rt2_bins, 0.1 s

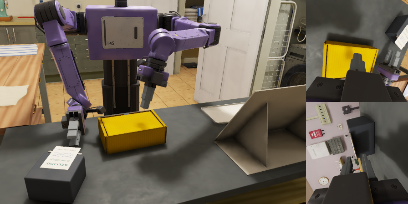R 659 -210 75, 99 -4 -13, -13 4 -99, 26. L 616 25 161, 26 -29 -92, 15 -93 34, 0. Base. Camera 1360 -109 521, -89 19 -42, 20 98 3

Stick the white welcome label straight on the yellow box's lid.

0 134 126 128 128 128 128 184 128 128 128 128 128 128 254 128 128 128
